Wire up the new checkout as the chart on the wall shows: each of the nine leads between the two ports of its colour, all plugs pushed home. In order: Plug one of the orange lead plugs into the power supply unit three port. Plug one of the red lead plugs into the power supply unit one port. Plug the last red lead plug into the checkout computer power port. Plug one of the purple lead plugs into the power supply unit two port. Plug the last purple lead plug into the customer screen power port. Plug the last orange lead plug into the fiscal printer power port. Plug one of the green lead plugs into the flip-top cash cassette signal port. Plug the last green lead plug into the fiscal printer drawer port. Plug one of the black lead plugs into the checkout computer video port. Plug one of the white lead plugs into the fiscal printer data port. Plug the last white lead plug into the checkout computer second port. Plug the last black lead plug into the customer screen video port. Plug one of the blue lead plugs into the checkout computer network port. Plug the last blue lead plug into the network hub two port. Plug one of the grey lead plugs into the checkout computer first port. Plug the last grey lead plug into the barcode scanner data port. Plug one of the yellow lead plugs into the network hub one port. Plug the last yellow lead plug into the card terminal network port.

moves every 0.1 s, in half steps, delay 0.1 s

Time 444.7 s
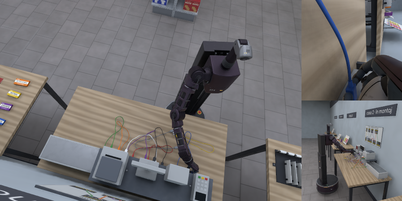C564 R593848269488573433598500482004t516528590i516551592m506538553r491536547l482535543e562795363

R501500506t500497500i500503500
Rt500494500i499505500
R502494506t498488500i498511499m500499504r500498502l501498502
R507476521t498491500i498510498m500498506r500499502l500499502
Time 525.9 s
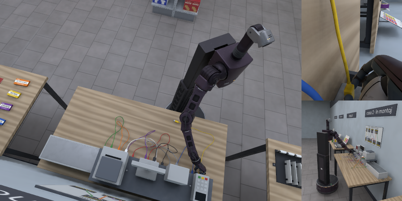C564 R606847266483567427597496474006t515526590i515550592m506538553r491536547l482535543e574776353

R502496506t499490501i499510500m500499502r500500501l500500501
R503494507t499492501i499510500m500500505r500497503l500500503
R505476522t499496500i499507500m500500505r500498505l500499503
R507456543t499499499i499502500m500500505r500499503l501498505
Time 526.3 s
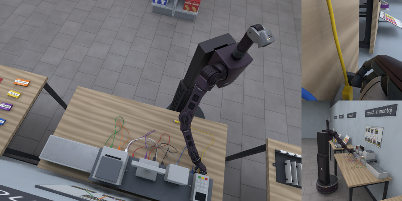C564 R606845268483566427596496474019t514518591i515560592m506538557r491534550l482535545e571776354

R510434563504512498500t500500499m500500504r500500502
R509426577509524496500m500499504r500501503l500499502
R502428584514536496500l500500501e426470534
R490438587515544495500t500501500r500501503l500500501e442478536
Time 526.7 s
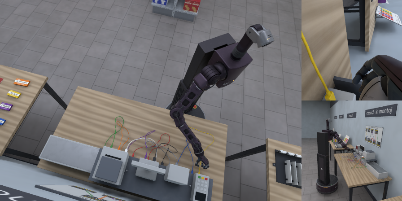C564 R607832282474571434592497460018t514518590i514560592m506537561r492534553l482533548e555770361

R480458589515548494500r500500502e461492545
R473476590516550491500
R471488589515552489500m500500501r500499501l500500501
R472494586514554487500
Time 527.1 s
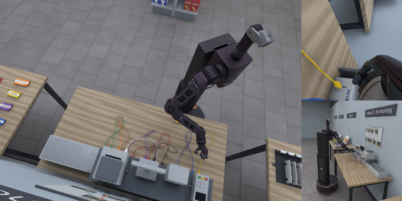C564 R601826301460579454573497432017t514519590i514560592m506537562r492534555l482533549e548770371

R473498584512554488500
R473500584512556486500
R472500582512554486500
R473500584509554485500e509522577
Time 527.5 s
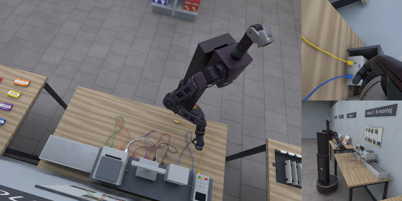C564 R595826318455586477544498410017t514519590i514560592m506537563r492534555l482533550e548774383

R473500584506554484500e526530604
R472500586505554482500e546534632
R469500590505554482500e562528650
R466500593504554483500e576514655
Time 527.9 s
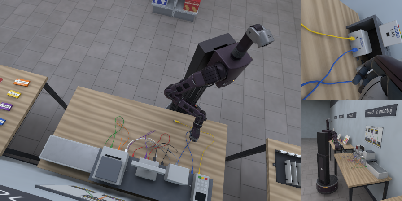C564 R590826336462592496509499400017t514519590i514560592m506537563r492534555l482533550e555779407

R463504596500552485500e572494647
R462510599498548486500e542470621
R464522598497544488500e519456601
R467532590498536490500e512454582
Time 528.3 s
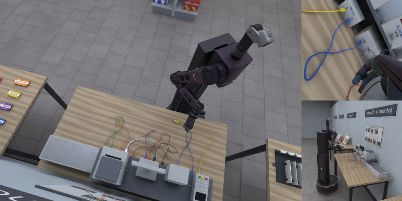C564 R583828356473596506476500403017t514519590i514560592m506537563r492534555l482533550e564775432

R475538574499524494500e500460556
R485536552498512496500e485470526
R494524527e483484507
R499512507500502500500
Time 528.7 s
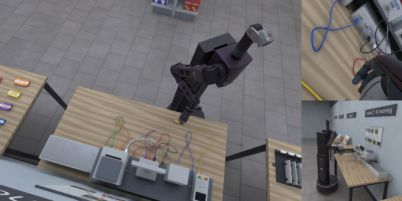C564 R579834367477597508465500406017t514519590i514560592m506537563r492534555l482533550e563768440

hold
hold
hold
hold
hold
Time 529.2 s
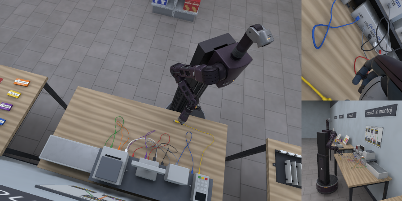C564 R578835367477597508464500407017t514519590i514560592m506537563r492534555l482533550e563769440

R503500497
hold
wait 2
R496526502e481500482
R490552502e476504474
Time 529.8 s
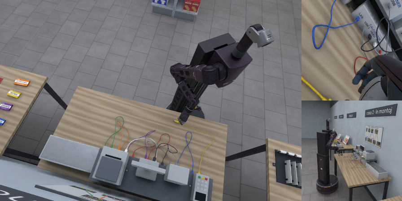C564 R579835367477597508464500407017t514519590i514560592m506537563r492534555l482533550e562769439

R484568503e487510475
R484568503
R486560504
R491548504
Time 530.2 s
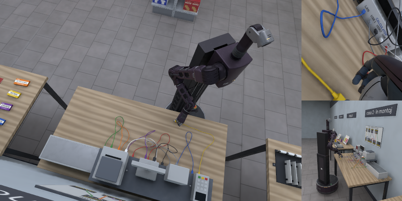C564 R575848368477597508465500407017t514519590i514560592m506537563r492534555l482533550e561771435

R494528502
hold
hold
hold
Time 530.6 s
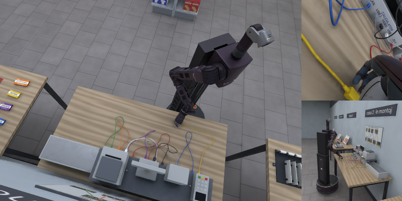C564 R574853368477597508464500407017t514519590i514560592m506537563r492534555l482533550e562772434

Rt501505500i501495500
hold
Rt500504500i500495500
Rt500502500i500495500
Ri501495500
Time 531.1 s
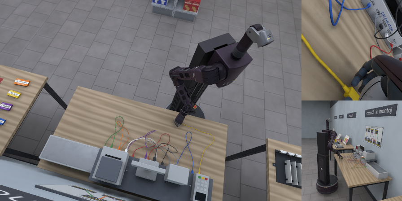C564 R574853368477597508464500407010t515524590i514555592m506537563r492534555l482533550e562772434

Rt500501500i501495500
Rt500503500i501495500
Rt500504500i500495500
Rt500499500i500499500
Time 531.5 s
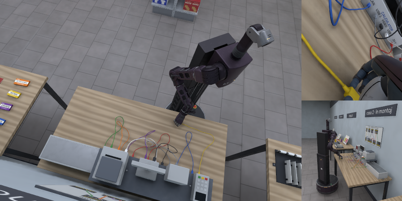C564 R574853368477597508464500407005t514525591i515549593m506537563r492534555l482533550e562772434

Rt500502499i500497498m500500499r500500499l501500499
Rt500505497i501495496m500500497r500500497l501500498
Rt501507497i501494496
Rm500500497l501500498
Rt501507498i501493497m500500497r500500498l500500498
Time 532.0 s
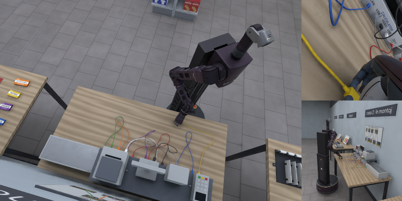C564 R574853368477597508464500407005t514525590i515549591m506537560r492534553l482533548e562772434

R502500499500498500500r500500498
R494500496501486508500m500500497r500500498l500500498
R487500495505470517500
R483500492506456528500m500500497r500500498l500501498
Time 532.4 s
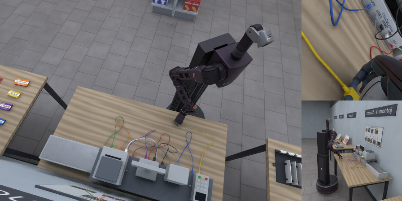C564 R573853368474596508470499405005t515526591i515549592m506537557r492534551l482533546e560772433

R484500494506448534500e464490476
R491502495503446538500
R497502499501450537500t500507497m500501498r500501498l500501498
R503502501498468525500
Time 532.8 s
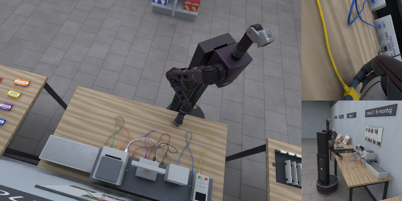C564 R569853366451587497505499400005t515526591i515549592m506537554r492534549l482534544e555770429

hold
hold
Rr500501499
hold
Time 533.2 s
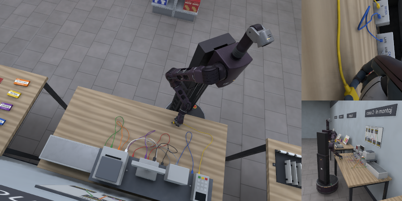C564 R569853366445583491515499401005t515526590i515549592m506538553r492535548l482535543e555770429

R502500499500500500500t500505498i501494497
R503502501500494511500t500502499i500498499
R503504501498490525500t500499500i500501500r500499501
R504504500497490529500t500498500i500502500
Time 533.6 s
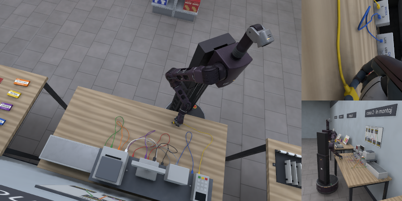C564 R569853366441580489518500402005t514526590i515549592m506538553r492535547l482535543e556771429

R504502500496496526500
R504500500496500517500
hold
hold
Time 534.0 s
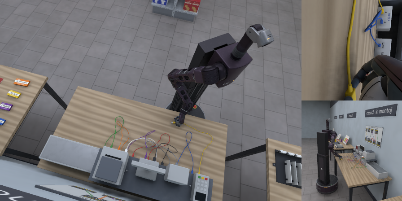C564 R569853366430570485521500402008t514524590i515551592m506538553r492534548l482535543e560774430

hold
Rt500505500i500495500m499499510r500499508l501498507
hold
Rt500503500i500497500
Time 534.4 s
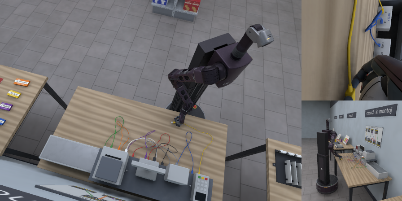C564 R569853366430570486520500402005t514525591i515550593m505536560r492533554l482533548e560774430

Rt501508496i502492495m500500502r500501501
Rt502517490i504484488m500500498r500500498l500500498
Rt504524483i506478481
Rt504524484i505479483m500500497r500500497
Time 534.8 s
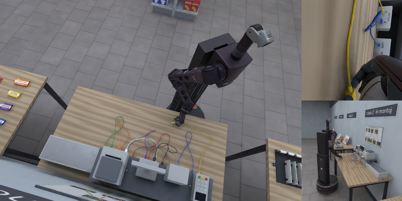C564 R569853366430570486520500402004t514526591i515549592m505536560r492533554l482533548e560774430

Rt503522487i504480486m500500497l501500498
R501490497501494502500t502518490i503484490r500500498
R501470493499484503500t501513493i502488493m500500497r500500498l500500498
R502452488499474503500r500500498l500500498
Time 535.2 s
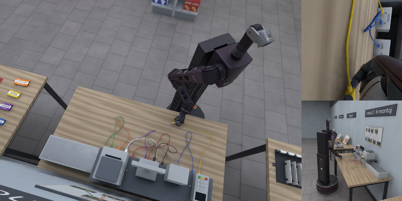C564 R569850366430569482525501403004t514526591i517549592m505536557r492533551l483533546e558772430

R505446487499470503500t502512493m500500497r500500498
R508448483497468503500t502513493i499487492r500500498l500500498e448462485
R512450477498466505500t503513493m500500498r499501498
R517452473498462505500m500501498l500501499
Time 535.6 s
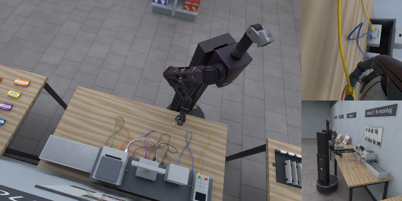C564 R570840362434568467545500411004t513526590i517549592m505536554r492534549l482533544e547765428

R518456471497462503500t504512494i501488493
R519456468497460503500r500501499
R520458465497460503500l500501499
R522458460497460503500
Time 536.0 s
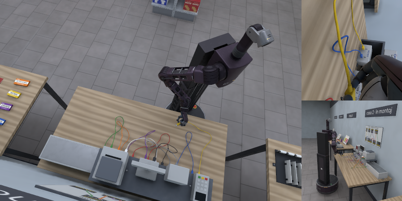C564 R574831355444565449568500426005t515526591i515549592m505537553r492535548l482534543e538758421

R523462457497460503500
R523464453497460503500
R523466448496462502500e465468428
R526466445496462502500e469468422
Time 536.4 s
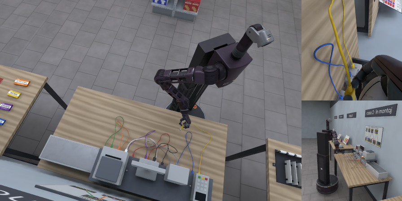C564 R578823346459563434585501447005t516526591i515549592m505537553r492535547l482535543e530751409

R528468444496464502500e473468422
R530470443498466501500
R531470441498468501500
R534472437500470500500
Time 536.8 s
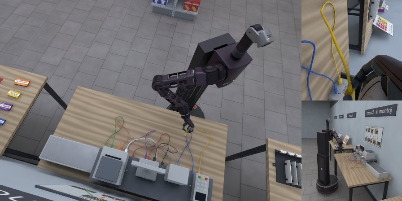C564 R584817335475562425595500469005t516526591i515549592m505537553r492535547l482535543e526745394

R535474435500474500500
R535474435500476500500
R535474435500478500500
R536474432502484499500
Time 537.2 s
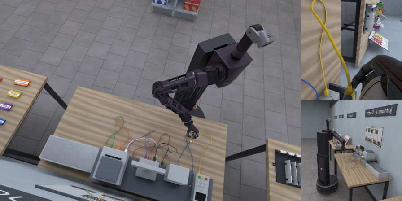C564 R591812321489562422599501486005t516526591i515549592m505537553r492535547l482535543e526742380

R535476430504492498500
R537474430506498499500t501514493i503488493r500501499
R536474428506502499500t501517491i503485491
R534474427506506499500t502519489i504483489
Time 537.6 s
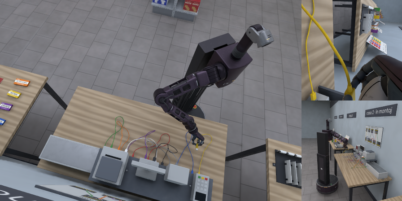C564 R598807307491564424599501489005t515526591i515549592m505537553r492536547l482535543e530740367

R530478428506506499500t502521487i504481487
R525480432506508499500t503523485i505480485
R518486436506508498500t503525482i505478482
R510492437504510498500
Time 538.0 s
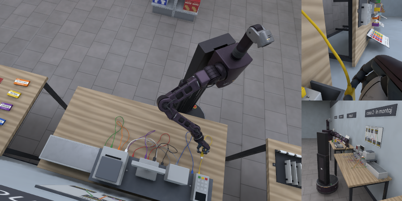C564 R603804293487567427599501483005t515526591i515549592m505537553r492536547l482535543e535742359

R504496439504510498500
R501498443502510499500
R502498449502508499500
R500498459502506499500t503523484i505479484
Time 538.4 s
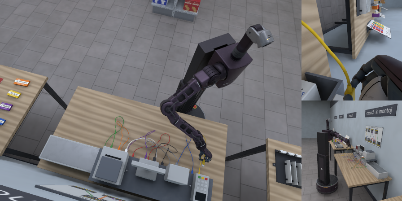C564 R603804282483569430597500477004t515526591i516549592m505537553r492536547l482535543e539745354

R501498471502504499500t502519487i504482487m500501499l500501500
R501500487t501515491i503486491r500501499l500501499
R502498495t501512493i503488493
hold
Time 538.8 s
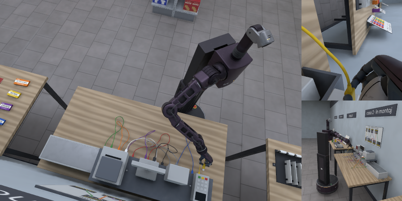C564 R602804278482570431597500475005t515526591i515549592m505538552r492536546l482536542e541745352

Rl500500501
hold
hold
hold
R502500504
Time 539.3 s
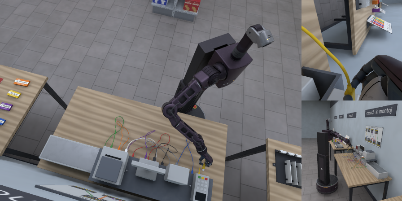C564 R603804277482570430597500475005t515526591i515549592m505538552r492537546l481536543e541745352

R501500506
hold
hold
hold
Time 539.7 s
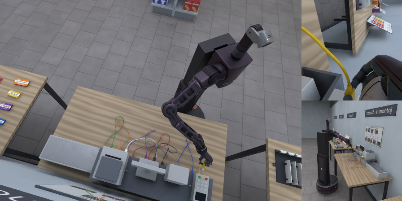C564 R602804278482570430597500475005t515526591i515549592m505538552r492537546l481536543e540745352

R501514497
R499530494
R500540489500498500500
R498538486
R497526482
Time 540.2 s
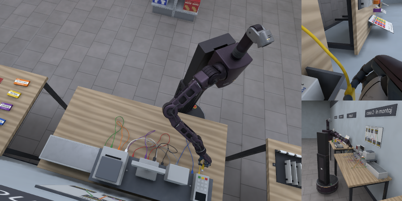C564 R602810276483570430597500476005t515526591i515549592m505538552r492537546l481536543e543750352

R496514480
R498504486
R498500490
R499498494
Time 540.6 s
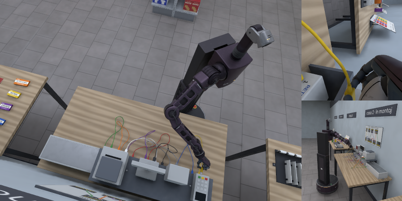C564 R601813273483570430597500476005t515526591i515549592m505538552r492537546l481536543e545750350

R499498494
R499498494
R497498493t500514492r500500501
R494498492t500517491i503485491
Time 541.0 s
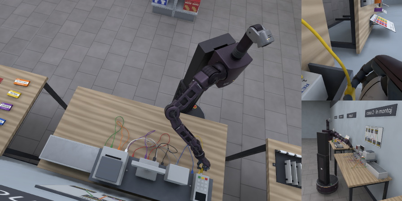C564 R601812272483570430597500476005t516526590i515549592m505538552r492537546l481536543e545750349

R493498490t500519489i503483489
Rt500521488i504481487
R495500489t501523486i504479485
Rt502525483i505478482
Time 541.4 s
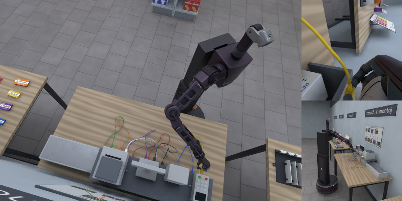C564 R601812272483570430597500476005t516526590i516549592m505538552r492537547l481536543e545750349

hold
hold
R496500491499500503500i505477482
hold
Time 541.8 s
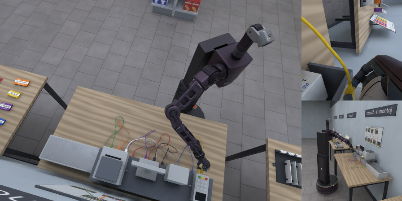C564 R601812272483570430597500476005t516526590i515549592m505538552r492537547l481536543e545750349

R494500487
R493502483
R492502482
R492502477
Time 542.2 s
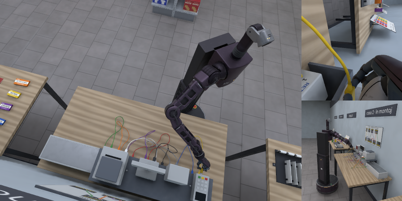C564 R601812271483570430597500477005t517527590i516549592m505538552r492537547l481536543e546750349

R492502477
R489502474t500524485
R489502474
R488502472
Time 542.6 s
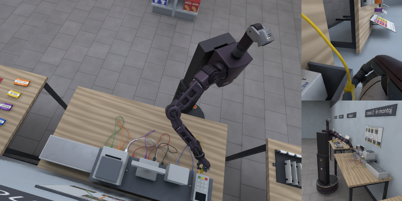C564 R601812270483570430597500477004t519527589i515550592m505538552r492537547l481536543e546750348

hold
hold
hold
hold
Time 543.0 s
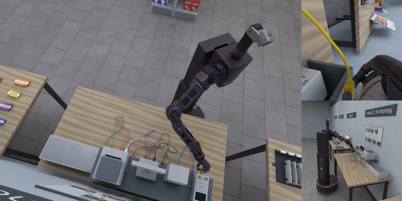C564 R600812269483570430597500476004t519527590i515550592m505538552r492537547l481536543e547749347

hold
hold
hold
hold
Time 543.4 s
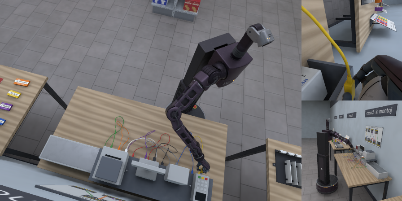C564 R600812269483570430597500476004t518527590i515550592m505538552r492537547l481536543e547749347

hold
R501500508
R507496527
R513482540500502500500t501524483
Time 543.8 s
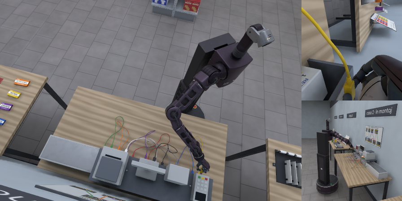C564 R600813271482569430597501476005t517527591i515549592m505538552r492537547l481536543e545750349

R516464541t501521486i504480485
R516452537500502500500t501517490i503484490m500500499r499500499l500500499
R509454526500502500500t500512493i502488493
R506470515
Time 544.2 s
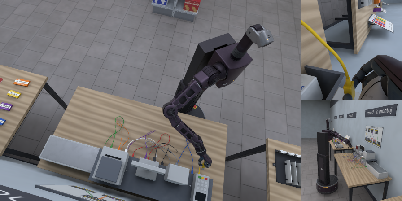C564 R602804277481569430597500475005t516527591i516549592m505538551r491536546l481536542e541746352

Rt501512493m500500501
hold
hold
R501498502
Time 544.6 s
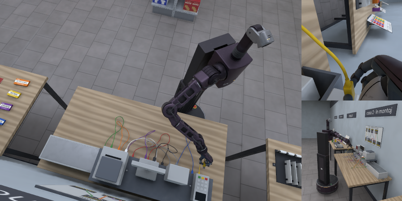C564 R603803278481569430597500474005t516526590i518549592m505538552r491536546l481536542e541745352

R517502508
R545506518
R571512528
R584514533t503513493r500500501l501499501
R587520534502500499500
